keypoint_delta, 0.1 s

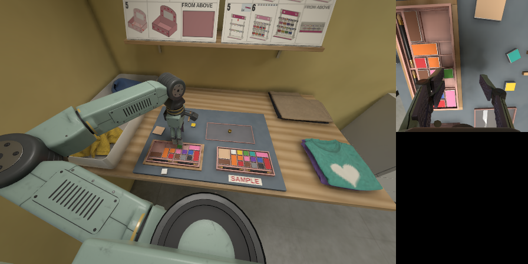R -83 472 383, 1 100 0, 17 0 99, 66. Base. Camera 1344, 0 76 65, 100 0 0

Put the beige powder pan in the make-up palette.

R449500531494500501502500499 B500500500
